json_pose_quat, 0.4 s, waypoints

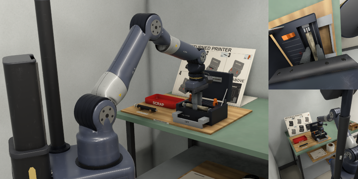R 569 255 77, 3 2 -100, -88 -47 -3, 23. Base. Camera -187 -1214 608, 29 92 -26, 95 -32 -5
{"arm": {"position": [0.569, 0.255, 0.077], "rotation": [0.014, -0.859, 0.512, -0.006], "gripper": 0.023}, "base": [0.000, 0.000, 0.000]}

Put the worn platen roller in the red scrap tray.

{"arm": {"rotation": [0.013, -0.859, 0.512, -0.006], "gripper": 0.000}}
